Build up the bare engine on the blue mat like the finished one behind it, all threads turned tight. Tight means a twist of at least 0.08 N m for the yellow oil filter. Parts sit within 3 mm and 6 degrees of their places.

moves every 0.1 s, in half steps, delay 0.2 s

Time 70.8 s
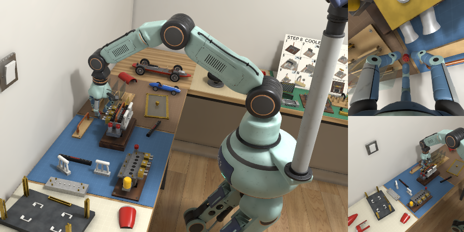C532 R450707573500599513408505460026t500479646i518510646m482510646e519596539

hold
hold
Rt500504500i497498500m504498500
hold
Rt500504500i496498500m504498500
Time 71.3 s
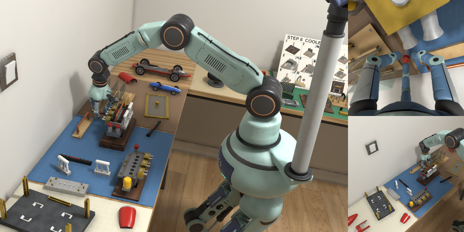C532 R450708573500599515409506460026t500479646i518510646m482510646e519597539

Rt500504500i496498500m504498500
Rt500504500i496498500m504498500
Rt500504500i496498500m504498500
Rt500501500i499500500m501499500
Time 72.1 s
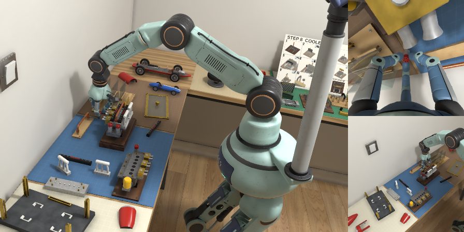C532 R450708573500599515409506460013t500486646i513507646m488507646e519597539

Rm517490490
hold
hold
R500488500
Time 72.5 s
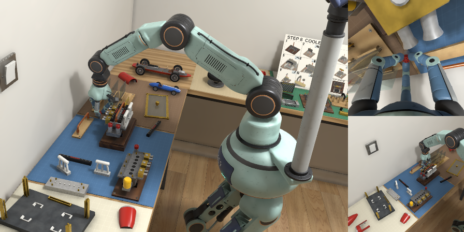C532 R450708573500599515409506460011t500486646i512507646m489507646e519597539

R500470500
R500446500
R502424501501500498500
R503406499
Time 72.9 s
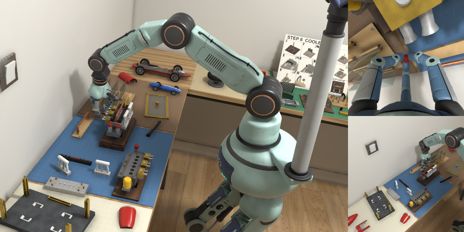C532 R450703573500599515409506460011t500486646i512507646m489507646e520593538

R505400493500502500500
R520408473500514500500
R536426451498526499500
R549448432498530499500
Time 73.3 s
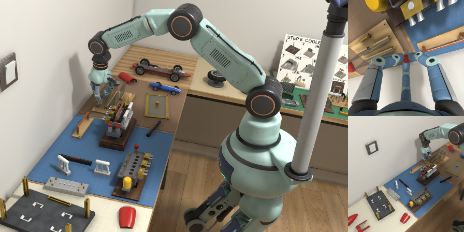C532 R451683572500599515408506461011t500486646i512507646m489507646e527582535

R557474422498530499500
R561486417498530499500
R562488414498530499500
R563488416498530499500
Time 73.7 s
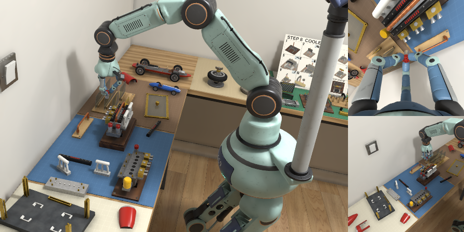C532 R462674557503599514402506482011t500486646i512507646m489507646e536569526

R563488416498530499500
R561488415498530499500
R561488415499530497500
R561488415499532497500
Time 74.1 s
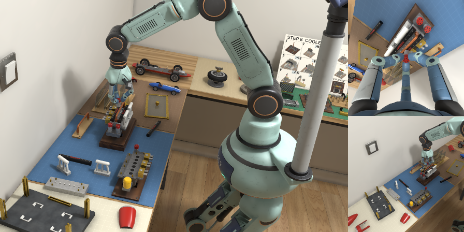C532 R475671538505599513400505504011t500486646i512507646m489507646e546560518

R561488417499532497500
R562488414498530499500
R562492414498530499500
R557510420499530497500
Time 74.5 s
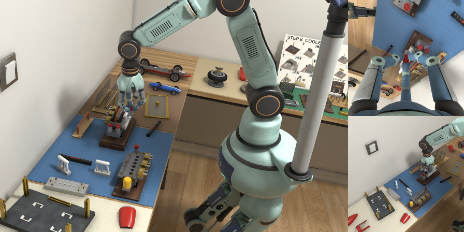C532 R489668520509599511404506527011t500486646i512507646m489507646e556554512

R550532429499530497500
R531564454499522497500
R514588477499512497500
R505588493500506500500
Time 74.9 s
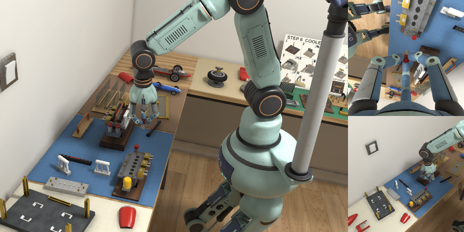C532 R500672504512599509412506547011t500486646i512507646m489507646e558554508

R500570500500502500500
R500544500
R500524500
R500512500
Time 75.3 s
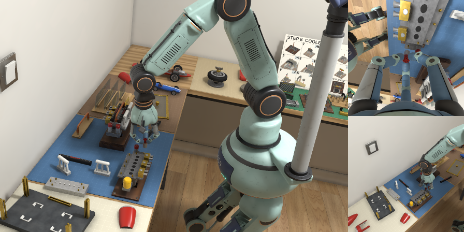C532 R502689502513599509414507551011t500486646i512507646m489507646e548560506

hold
hold
R500500500
Ri482491489m516490490
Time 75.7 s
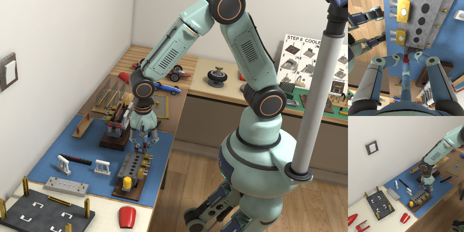C532 R502691502513599509414507551011t500486646i512507646m489507646e547560506

hold
hold
R500504500
R498508499
R498510499
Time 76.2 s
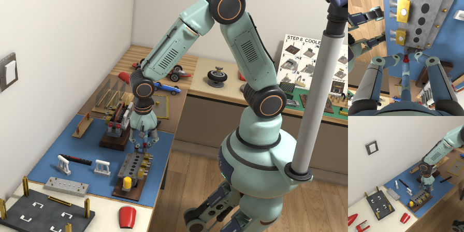C532 R502692502513599509414507551011t500487646i512507646m489506646e547561506

R500508500
R502510501
R500514500
R500516500500502500500
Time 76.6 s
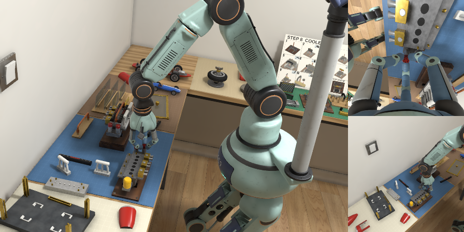C532 R501693502513599509414506551011t500487646i512507645m488506646e546561506

R500518500
R503516499i485491491m518492490
hold
hold
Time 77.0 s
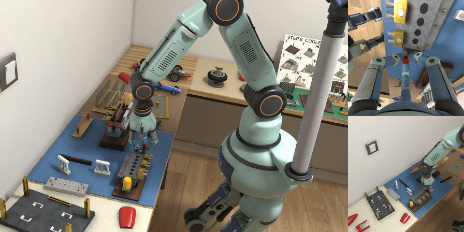C532 R501694502512599509414506551011t500487646i510507644m487506646e545562506

hold
R502502501
R502494501
R502492501t500514493i485491492m519492489
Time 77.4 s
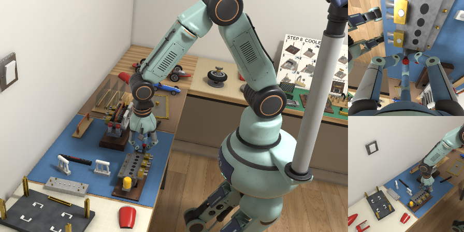C532 R501694502512599509414506551011t500487646i511507645m487506646e545561506

R500488500
R500490500
hold
R500498500t500513493i484490490
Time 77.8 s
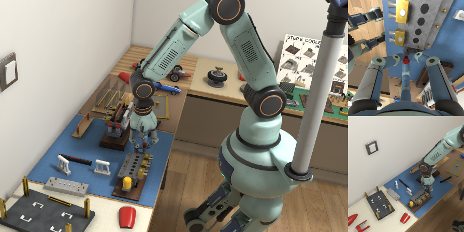C532 R502692502513599509415506552011t500487646i512507646m488507646e547560506

hold
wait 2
R502500501499500504500
R502502501497500509500
R504502499495502513500
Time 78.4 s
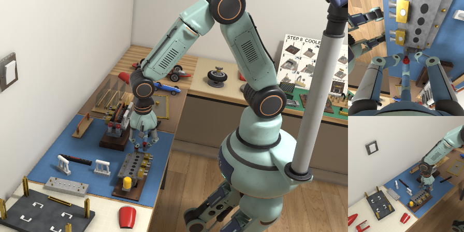C532 R502692502512599508414506552011t500487646i512507645m488507646e547560506

R504502499495502513500
R504508501496502511500
R502512501497502508500
R500512500499500504500m520492488
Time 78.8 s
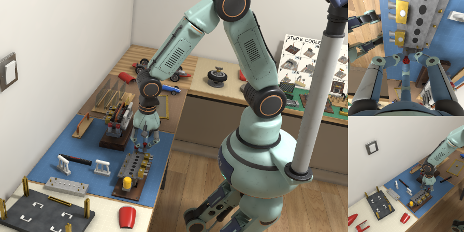C532 R502692502503600505415499553011t500487646i512507645m488507646e550558507

R500512500
R500510500
R500510500
R500508500t500511494i486492492m516493490
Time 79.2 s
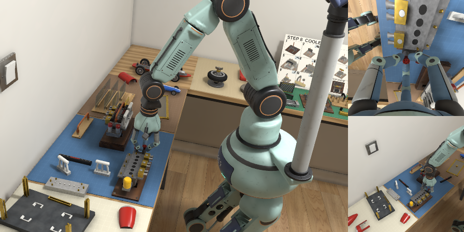C532 R502695502501600505415498553011t500487646i512507646m488507646e549559507

R502508501t500508495i489494494m514494492
Rt500509495i488493494
Rt500511494i486492492m516493491
Rt500512494i484491491m518492490
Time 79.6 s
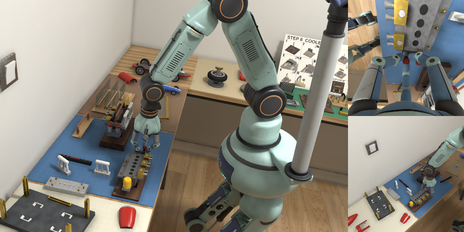C532 R502696502501600505415498553011t500487645i512507645m488507646e548559507

Rt500513493i483491490m519491489
Rt500510495i487493493m514493492
R500502500t500503499i495498498m505498498
R500500500t500499500i501500500m499501500
Rt500497500i503502500m497502500
Ri502501500
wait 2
R500484500t500498500i501501500m499501500
R498468499500502500500t500492501i506503501m494503501
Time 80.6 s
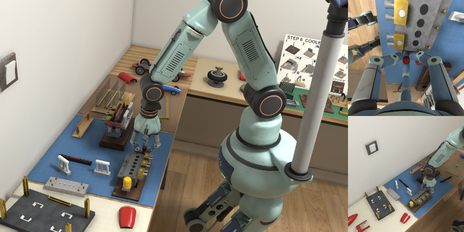C532 R502696502501600505415498553018t500484645i515509646m485509646e548559507

R486456491499512502500t500480501i517509501m484509501
R473456480499524502500t500470501i526515501m474514501
R454472467499532502500t500473500i525514500m475514500
R442498459500536500500t500483500
